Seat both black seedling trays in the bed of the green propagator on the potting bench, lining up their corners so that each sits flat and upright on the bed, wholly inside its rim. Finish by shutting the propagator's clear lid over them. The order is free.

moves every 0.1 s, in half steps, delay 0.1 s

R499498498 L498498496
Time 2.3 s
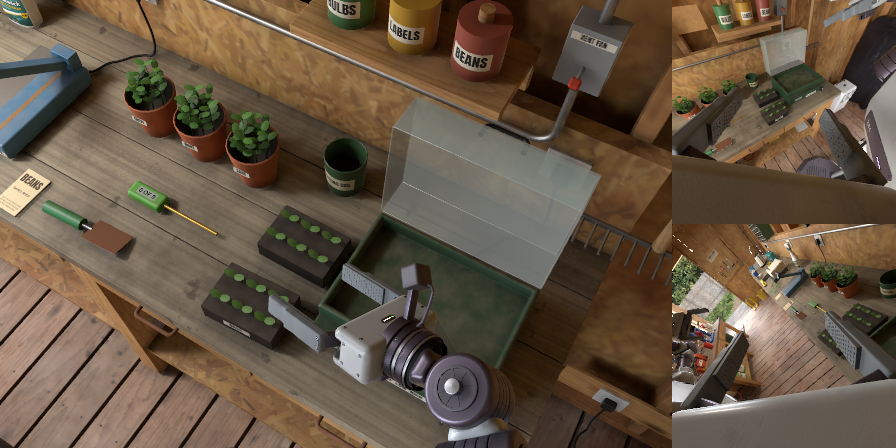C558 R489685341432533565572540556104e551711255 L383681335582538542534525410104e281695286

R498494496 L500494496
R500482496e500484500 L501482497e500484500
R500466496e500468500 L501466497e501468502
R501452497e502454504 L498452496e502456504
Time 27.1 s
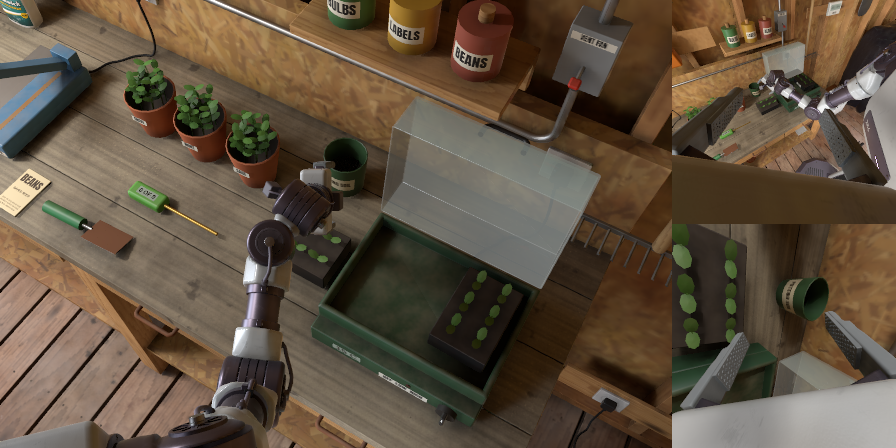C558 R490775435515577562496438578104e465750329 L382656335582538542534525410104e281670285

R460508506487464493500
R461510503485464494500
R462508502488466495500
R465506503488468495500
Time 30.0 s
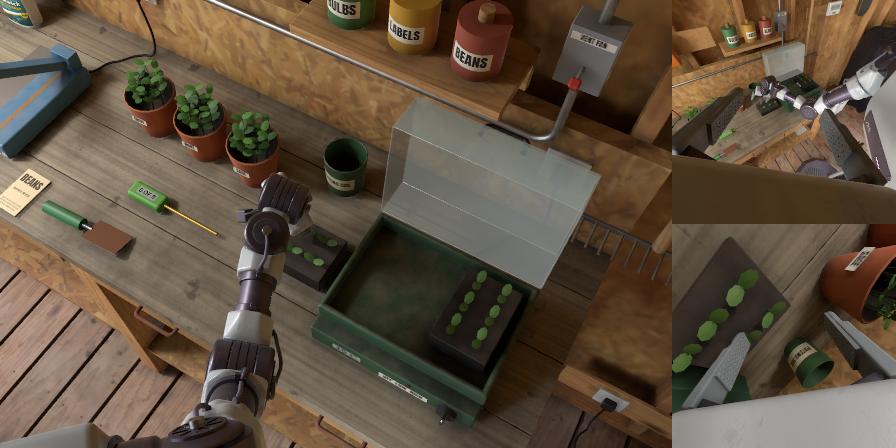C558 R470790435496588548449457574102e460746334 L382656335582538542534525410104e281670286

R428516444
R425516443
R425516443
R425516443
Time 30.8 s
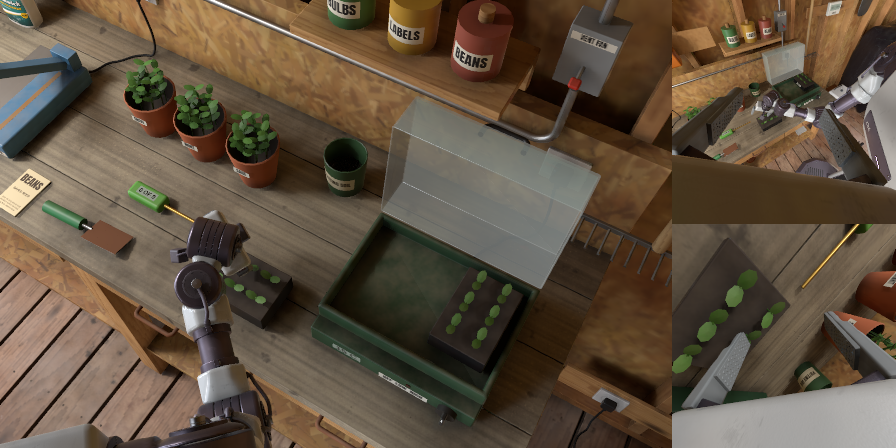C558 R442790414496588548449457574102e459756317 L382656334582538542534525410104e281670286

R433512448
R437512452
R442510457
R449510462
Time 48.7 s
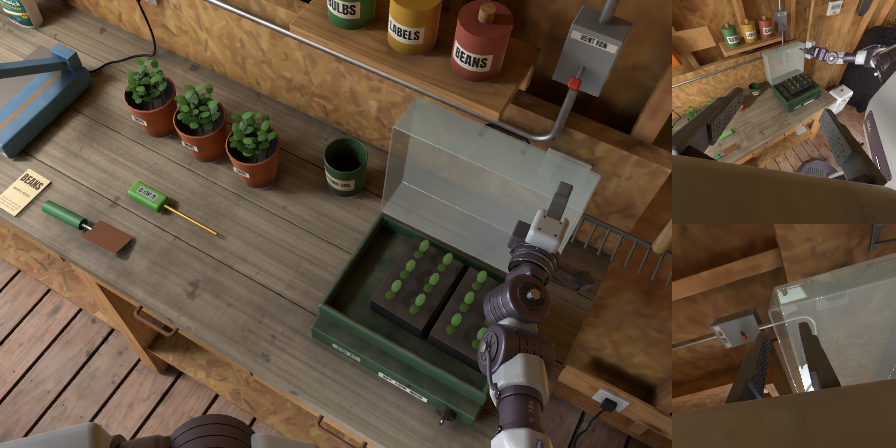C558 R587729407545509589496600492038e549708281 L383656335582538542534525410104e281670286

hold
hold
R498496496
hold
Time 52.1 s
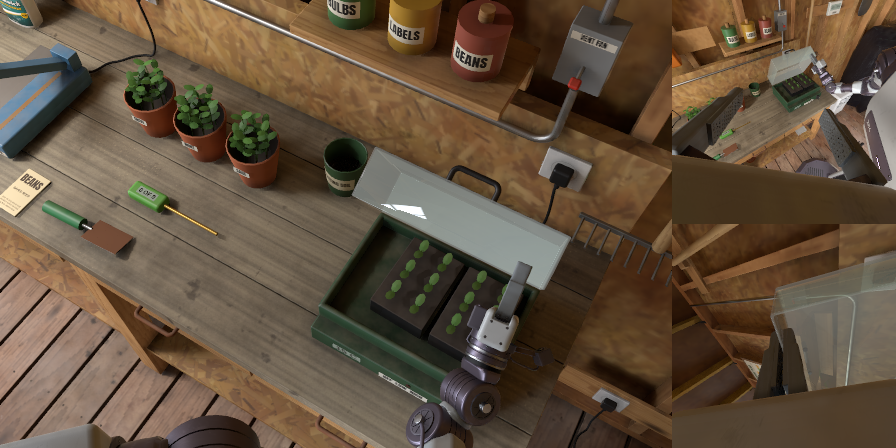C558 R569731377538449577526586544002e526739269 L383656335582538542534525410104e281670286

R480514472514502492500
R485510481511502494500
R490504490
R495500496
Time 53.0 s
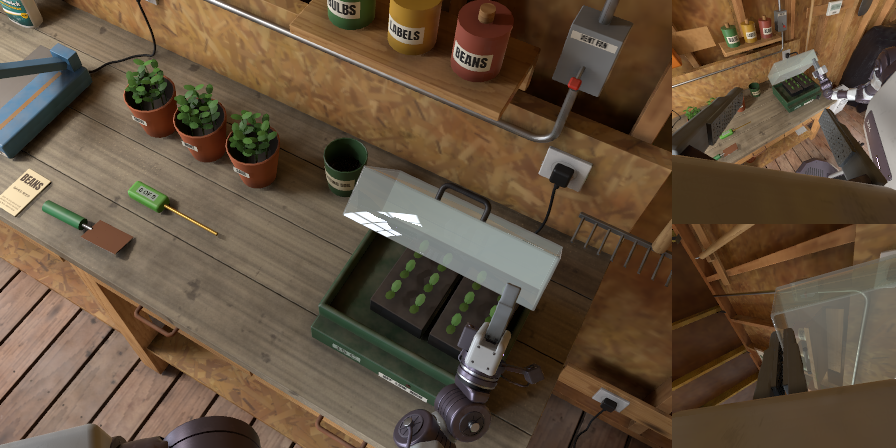C558 R565734371534438571532579553004e518746271 L383656335582538542534525410104e281670286

R482526467501500502540
R480532459501500502540
R480526459498500501537
R486504462491498505500e518476449
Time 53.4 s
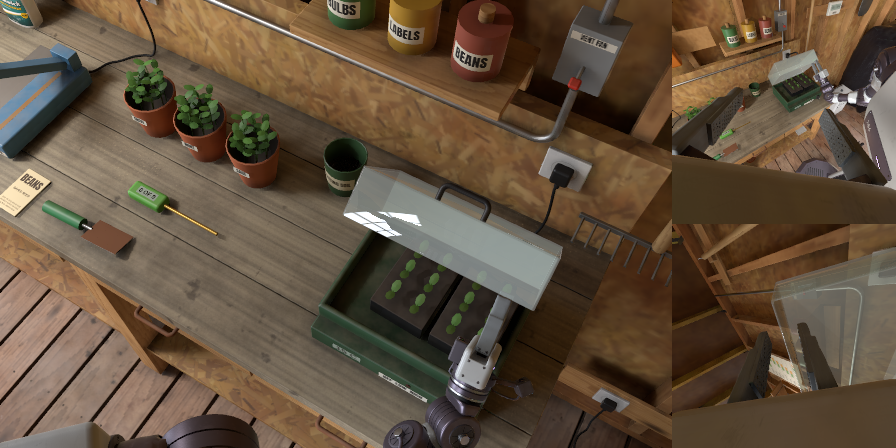C558 R562739366534438571531579553039e514748268 L382656335582538542534525410104e281670286

R489478463483492511500
R491460459476488515500
R488454454473486517500
R486450450471486518500
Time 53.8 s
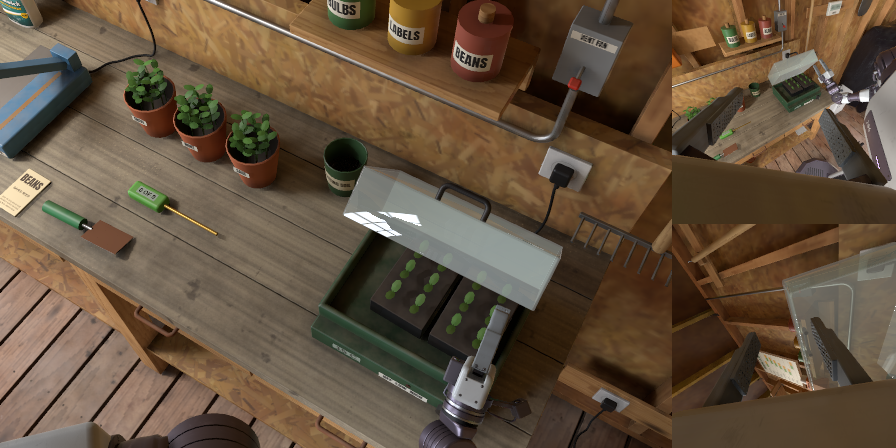C558 R559737358535449578524586545067e522737253 L383656335582538542534525409104e281670286

R485452456471486518500
R486460475471488518500e537388439
R487470498474488519500e488442433
R489476522474488519500e467480440
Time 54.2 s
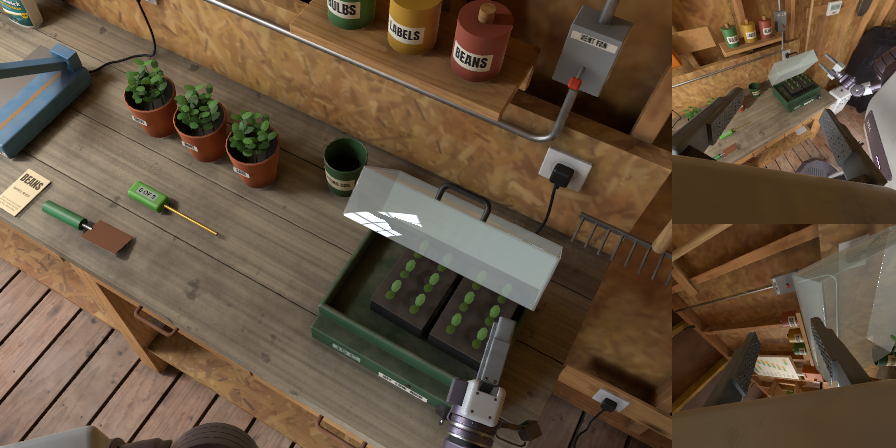C558 R557728350533471590508596528067e533712237 L382656334582538542534525410104e281670286

R489482538471486518500e477490467
R490486551471484518500e503488496
R491490555469486519500e519486514
R493490558469486519500e533482527
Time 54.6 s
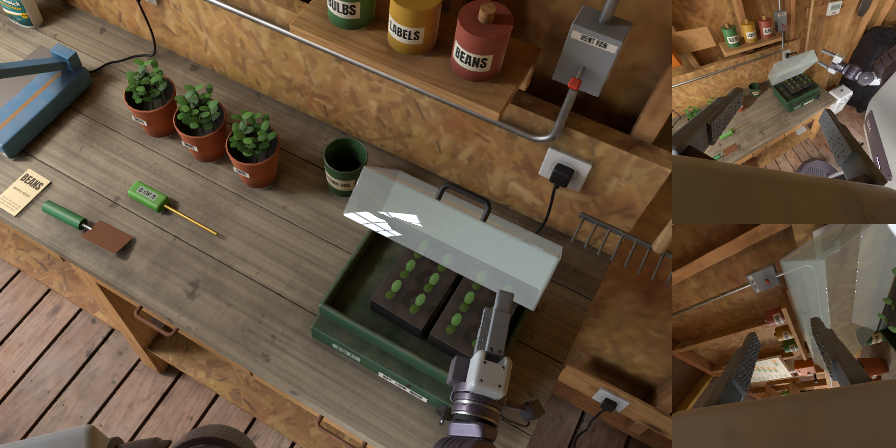C558 R554724358526494596493599509067e529709229 L382656335582538542534525410104e281670286

R491488558469486519500e543476540
R490488556470486521500e549470551
R489488554470486521500e553466562
R488488552469486519500e554462573
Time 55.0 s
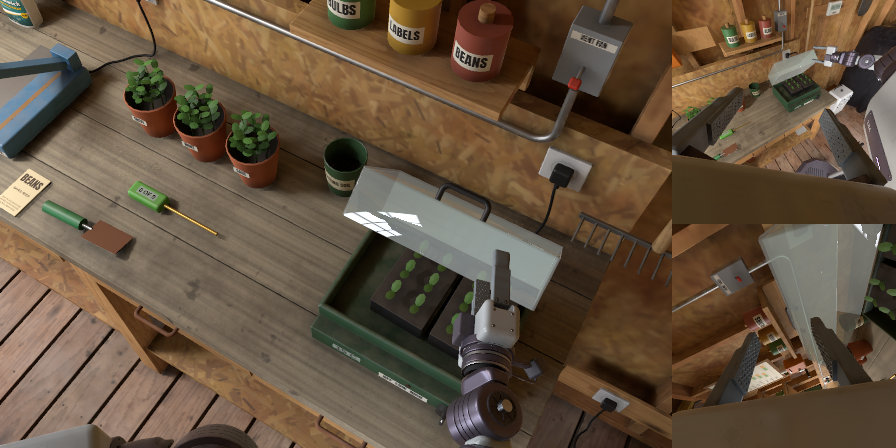C558 R552722370516517597479597486067e537705237 L383656335582538542534525410104e281670286

R488486552468486520500e554460582
R486486553468488520500e551460593
R486486553469486519500e543466599
R485486552469486519500e536472606
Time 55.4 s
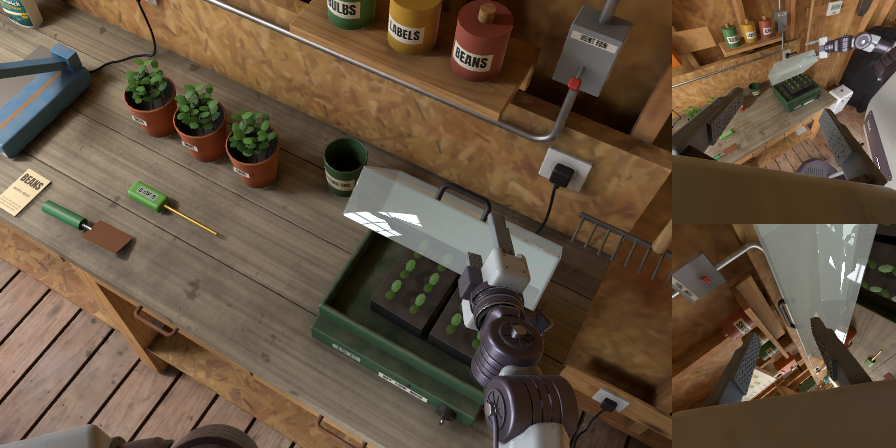C558 R550720381503539592468588464067e548697253 L383656335582538542534525410104e281670286

R486484549469486519500e529472614
R486484549469488519500e523466615
R487484546469488519500e515458615
R486484542473488517500e507458604
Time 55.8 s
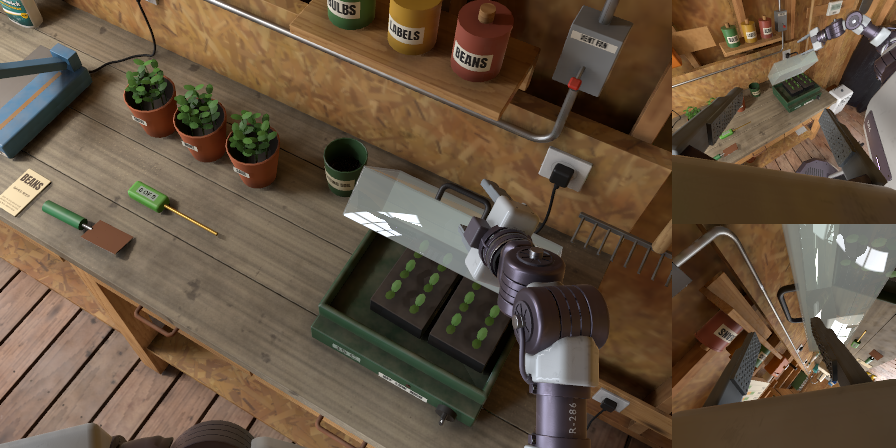C558 R548717393487557581462573443067e554691275 L383656335582538542535525410104e281670286

R486484537475488514500e500454596
R488488532479490512500e495456583
R492492527482492510500e492460573
R496502523486496508500
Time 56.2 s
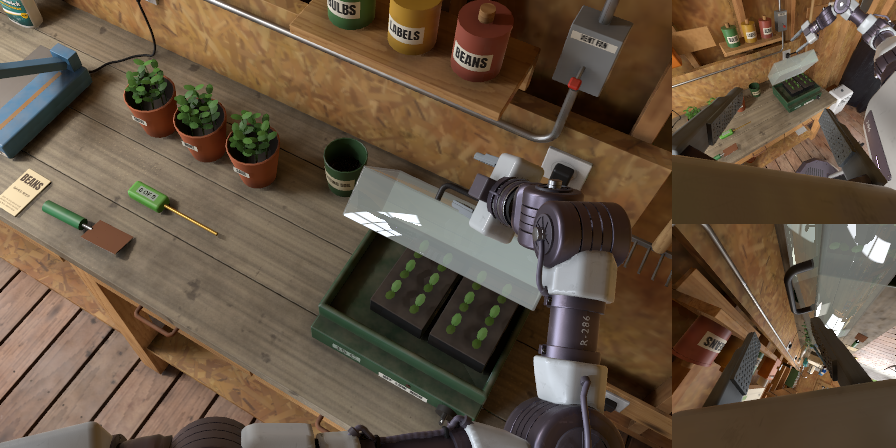C558 R545714401474568569460557429067e555683295 L383656335582538542535525410104e281670286

R502512520491498505500
R503514510
R503506501
R500500496
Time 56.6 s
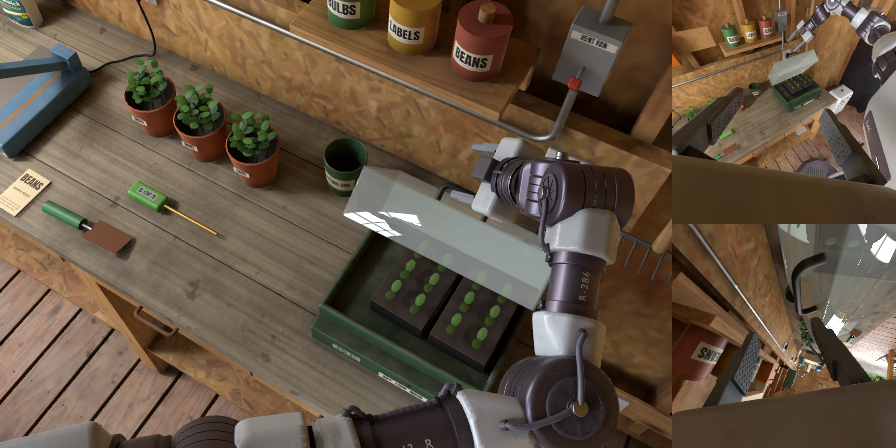C558 R546716406470571563459550424067e554678303 L383656335582538542535525410104e281670286

hold
hold
hold
hold
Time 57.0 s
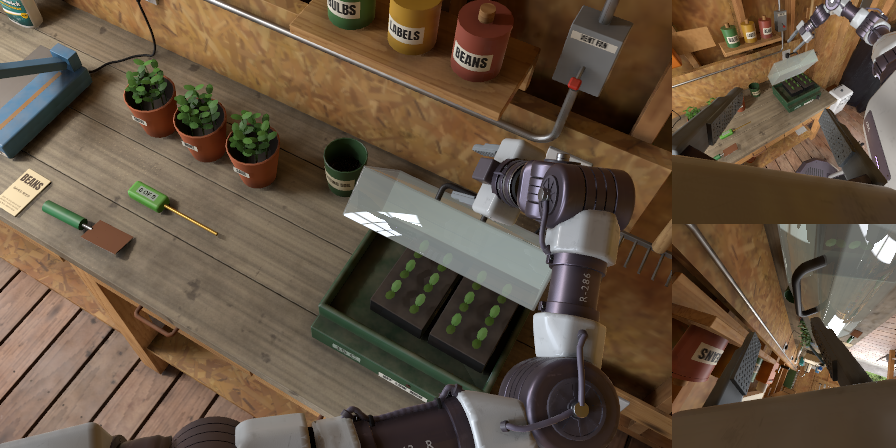C558 R546717406470571563459550424067e554678303 L383656335582538542534525410104e281670286

hold
R498498496
hold
hold
R500508500
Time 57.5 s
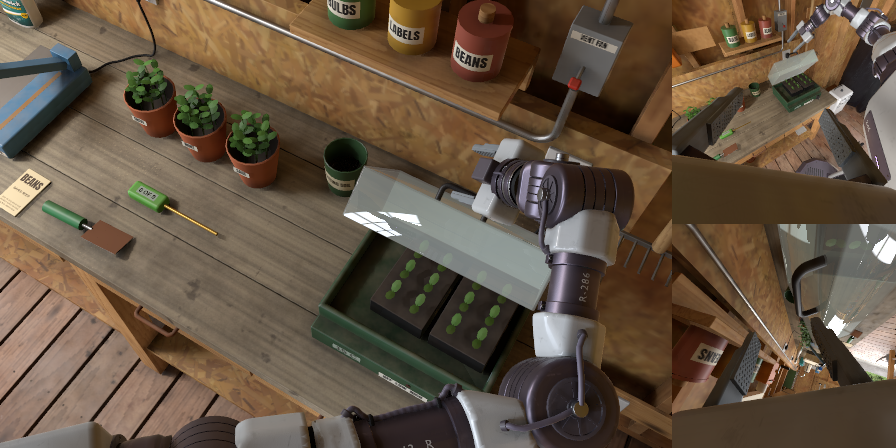C558 R546717406470571563459550424067e554678303 L383656335582538542534525410104e281670286

R502520504
R503526505
R503524505e497506506
R505522504
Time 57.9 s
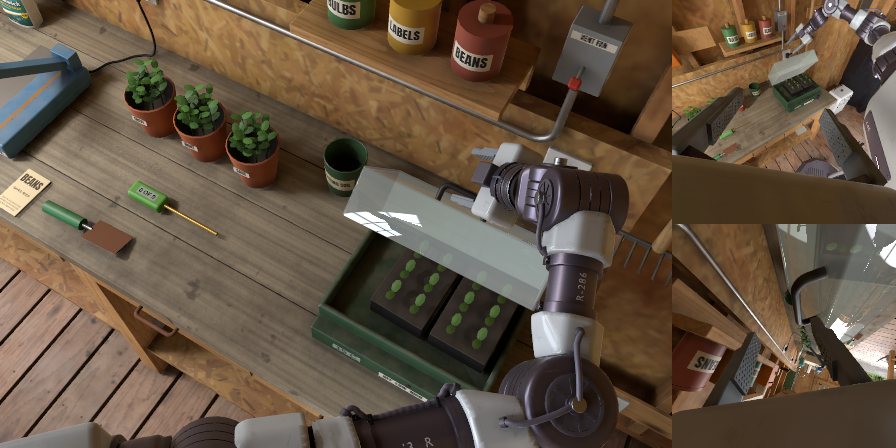C558 R546721407470571563459550424067e554678303 L383656335582538542534525410104e281670286

R506520506502500499500
R507522508502500499500
R505516509504500498500
R495512496507500496500
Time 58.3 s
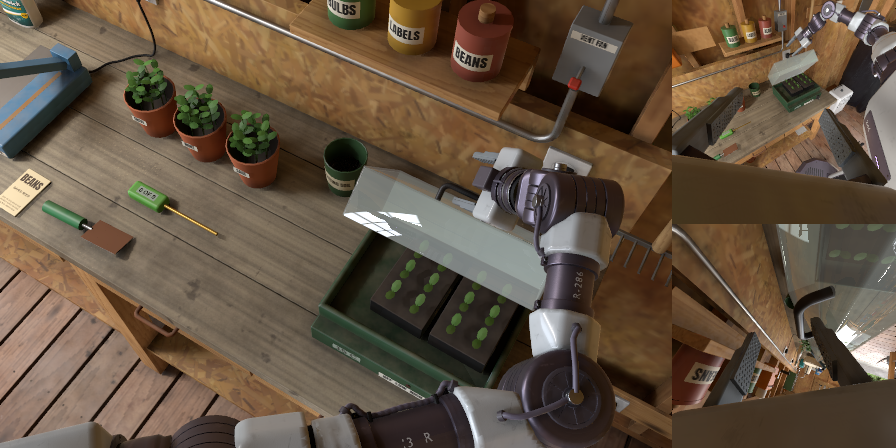C558 R548726409470571564459551424067e553679304 L383656335582538542534525410104e281670286

R486506478512500493500
R478504460518500490500
R473504451521500488500
R468510442525500486500
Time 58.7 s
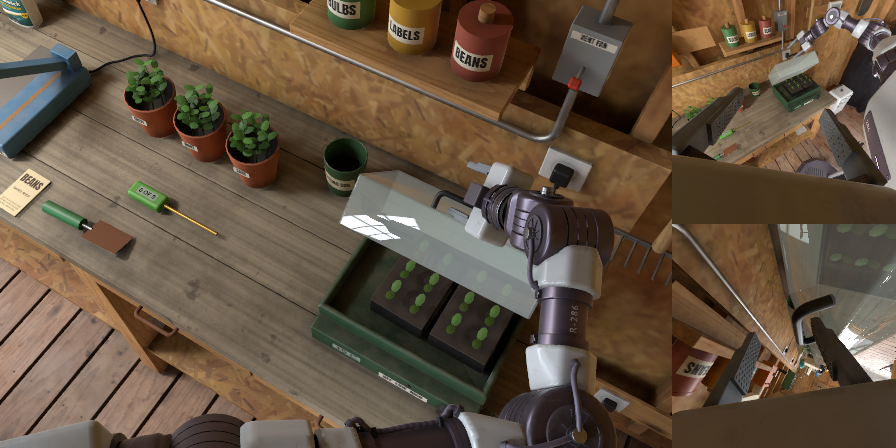C558 R545728405474566570462560429067e554686296 L383656335582538542534525409104e281670286

R464516440527500487500
R463522441529500486500
R464526442530498484500
R465530444528498485500
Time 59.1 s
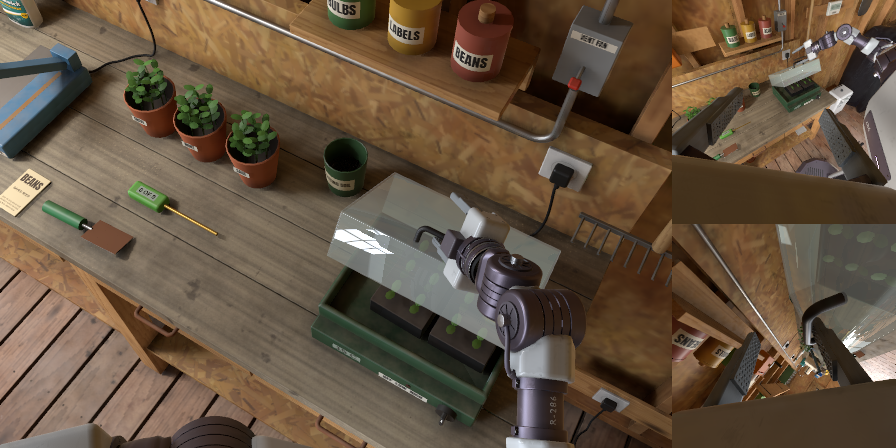C558 R538732393481554582469576442067e551703277 L383656335582538542534525410104e281670286

R467532445528500485500
R470532450526500486500
R473532455525500486500
R477530462522498490500
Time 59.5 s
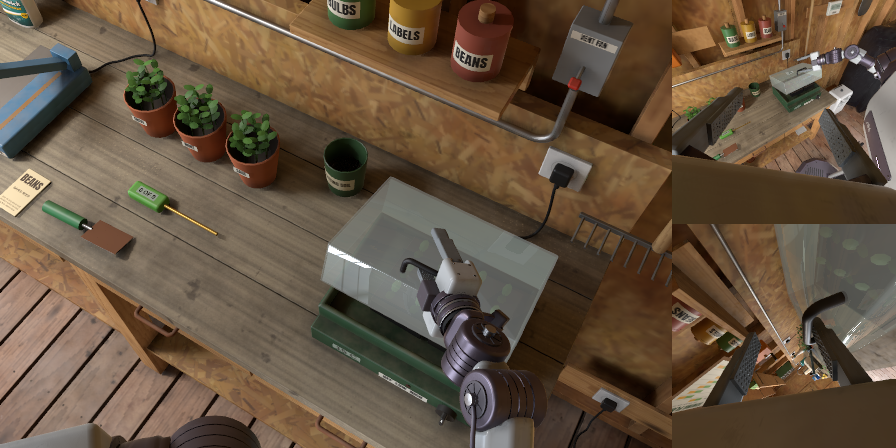C558 R532739383486540591479588458067e540719259 L383656335582538542534525410104e281670286

R479530466520498491500
R484528470518500490500
R486526474516500491500
R488522479512500493500
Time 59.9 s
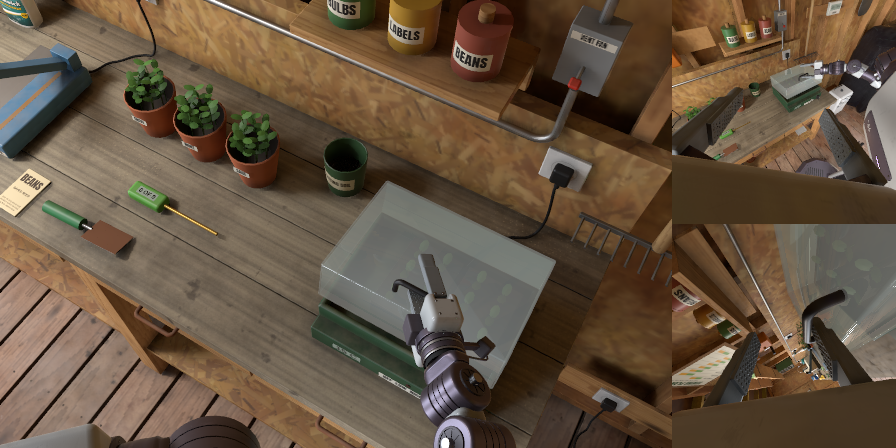C558 R528745377488528595485594470067e527731248 L383656335582538542534525410104e281670286

R490520482511500494500
R492516486509500495500
R495512487507500496500
R495508491505500497500
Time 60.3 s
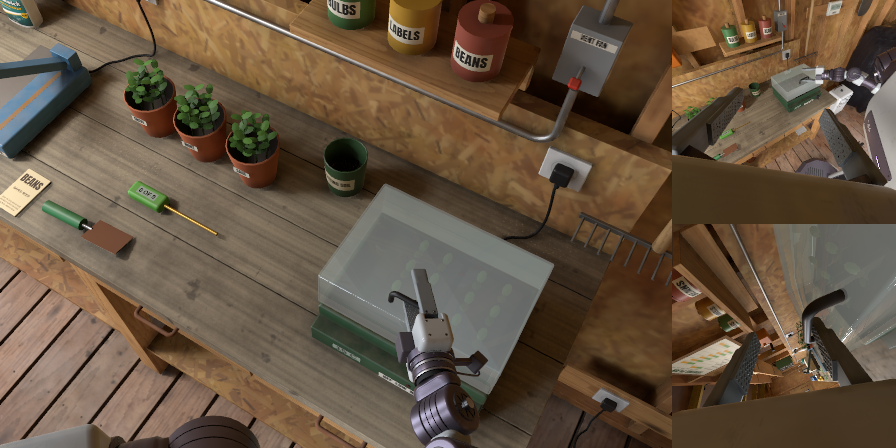C558 R526749374489522597489597477067e518736244 L382656335582538542534525410104e281670286

R498506492505500497500
R498506492
R498506492504500498500
R497504495
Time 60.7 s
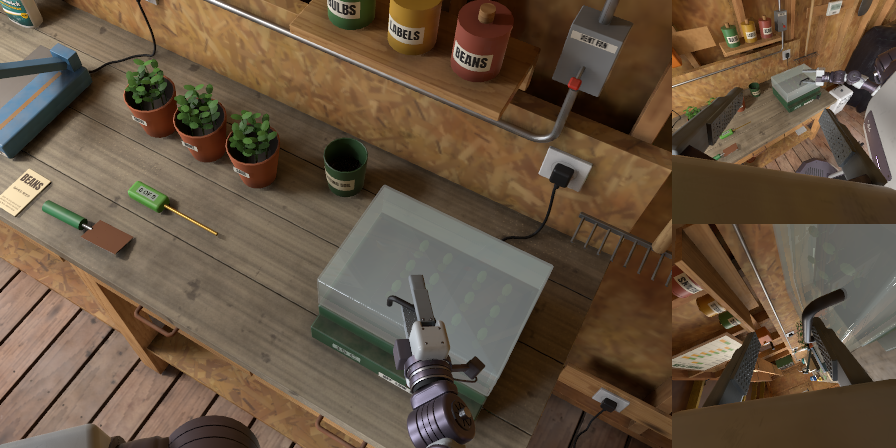C558 R526751373489519598491598480067e515737243 L382656335582538542534525410104e281670286

R497504495504500498500
R497504495
R499504494
R500502496502500499500
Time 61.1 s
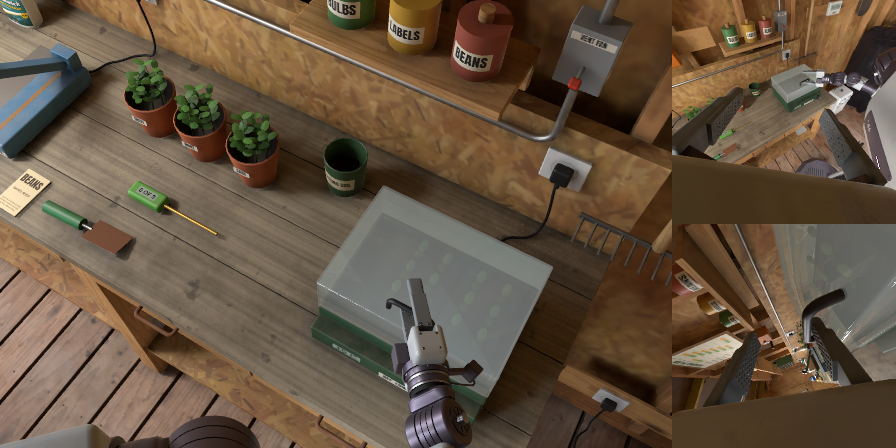C558 R525752372489518598492598482067e513738242 L382656335582538542534525410104e281670286

R500502496504500498500
hold
hold
hold
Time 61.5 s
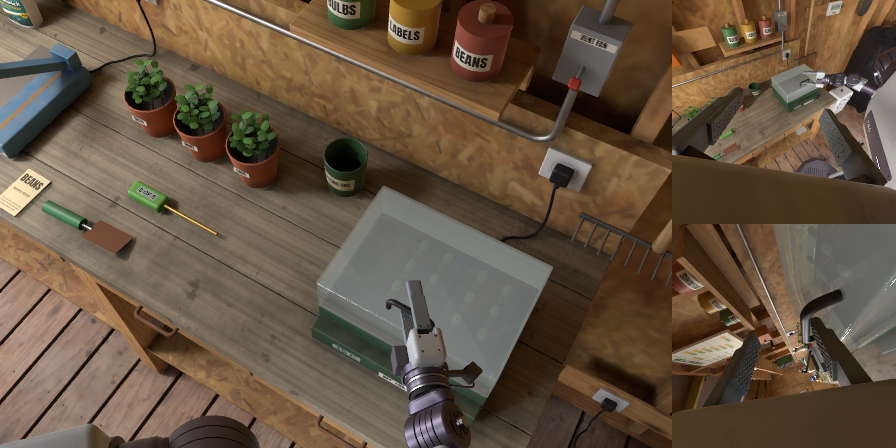C558 R525753372489516598493598483067e512739242 L382656335582538542534525410104e281670286

hold
hold
R501500497
R503500496
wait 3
R502496478
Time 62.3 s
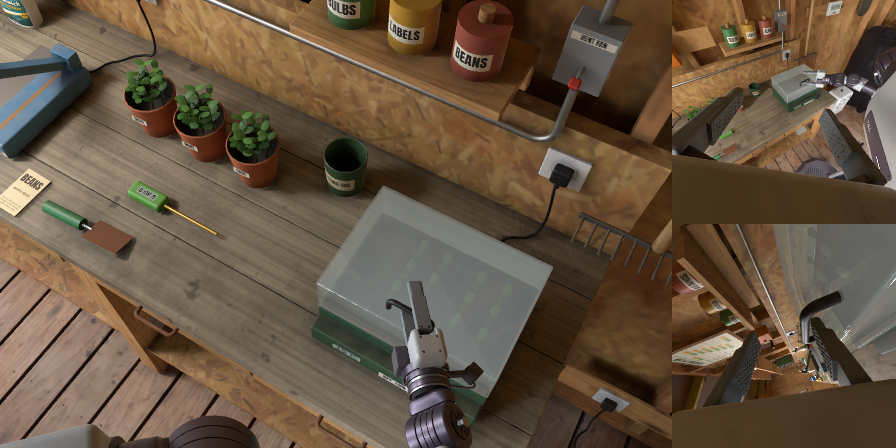C558 R525753371489516598493598483067e512739242 L382656335582538542534525410104e281670286

R505492459
R507486439
R509482429
R507482430
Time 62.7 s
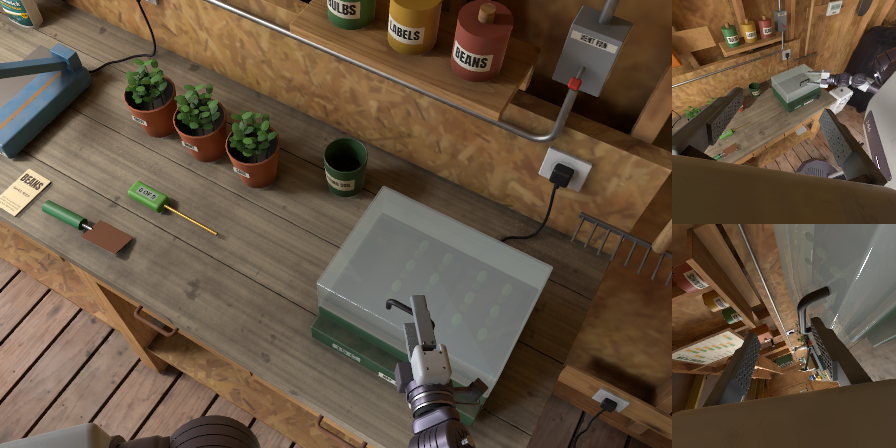C558 R526751363490516598493598483067e511736235 L382656335582538542534525410104e281670286

R507482442
R505488468
hold
hold
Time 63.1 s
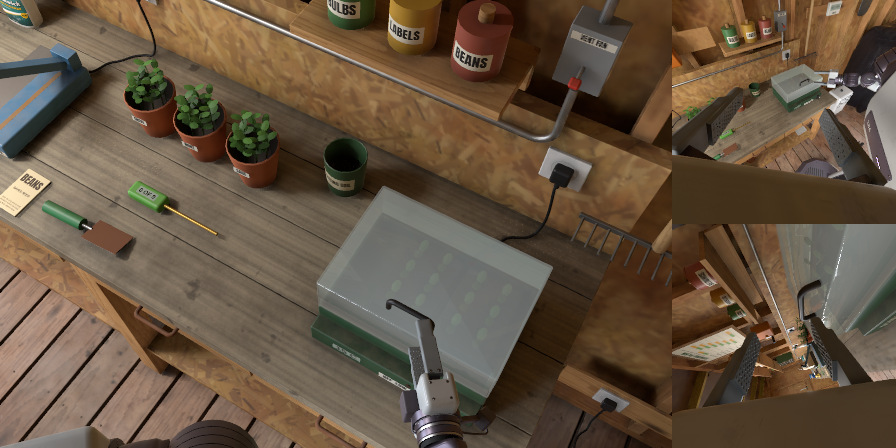C558 R527748353489516598493598483067e508729226 L382656334582538542534525410104e281670286

hold
R501500497
hold
hold
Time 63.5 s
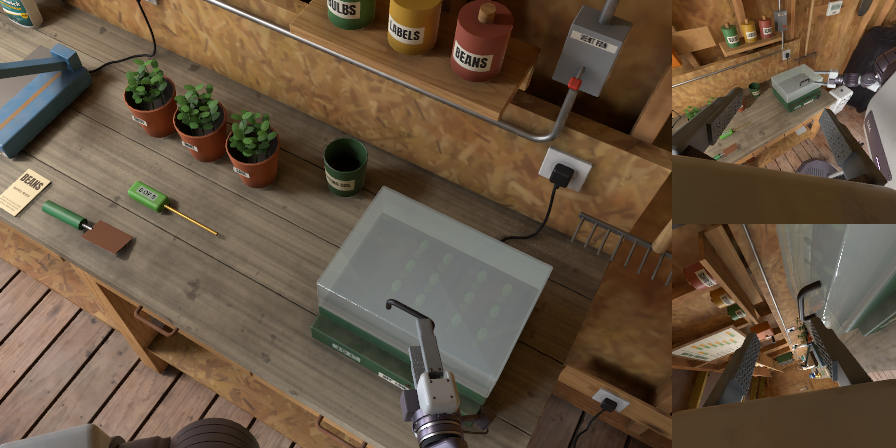C558 R527749353489516598493598483067e508729226 L382656335582538542534525410104e281670286

R500500496
hold
hold
hold
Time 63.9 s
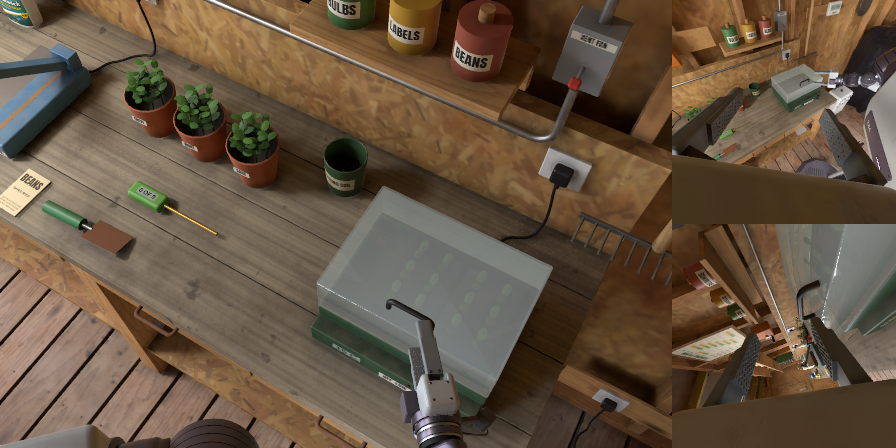C558 R527749353489516598493598483067e508729226 L382656335582538542534525410104e281670286

hold
hold
hold
hold
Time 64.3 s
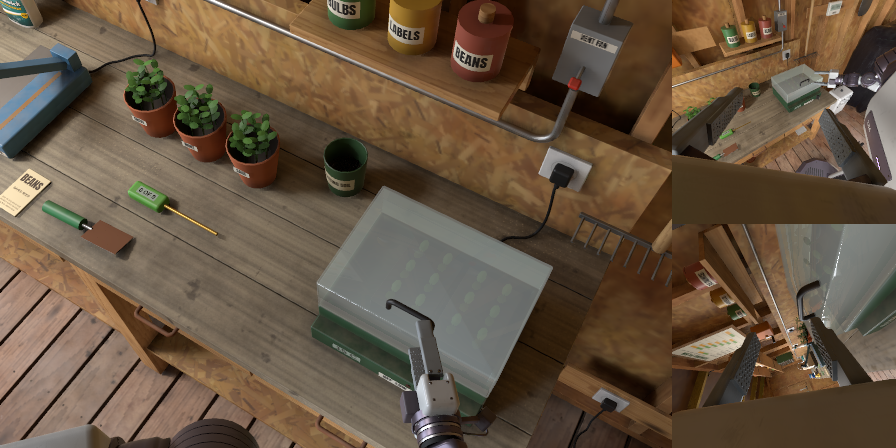C558 R527749353489516598493598483067e508729226 L382656335582538542534525410104e281670286

hold
hold
hold
hold
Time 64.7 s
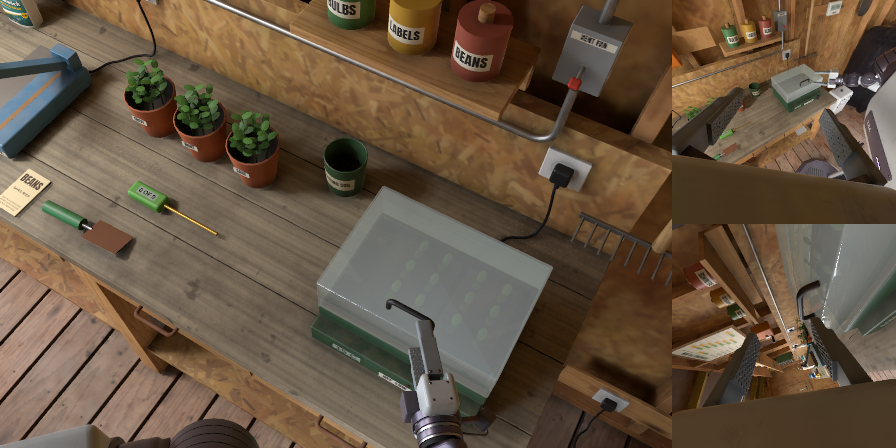C558 R527749353489516598493598483067e508729226 L382656335582538542534525410104e281670286

done
